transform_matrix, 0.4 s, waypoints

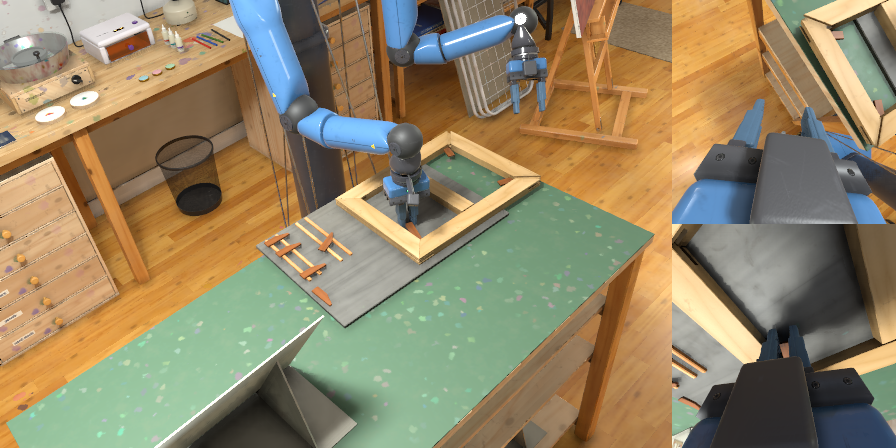R 480 -116 27, -3 0 -100, 33 94 -1, 17. L 419 355 95, 50 -35 -79, -58 -82 0, 55. Base. Camera 1387 -829 1028, -66 38 -65, 58 81 -11
right matrix: -0.942 0.335 -0.032 0.480 0.335 0.942 -0.001 -0.116 0.030 -0.012 -0.999 0.027; gripper: 0.017
left matrix: 0.643 -0.578 0.502 0.419 -0.457 -0.816 -0.355 0.355 0.614 -0.001 -0.789 0.095; gripper: 0.055
base: 0.000 0.000 0.000

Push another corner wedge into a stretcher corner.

right matrix: -0.932 0.361 -0.032 0.487 0.361 0.932 0.000 -0.116 0.030 -0.012 -0.999 0.027; gripper: 0.016
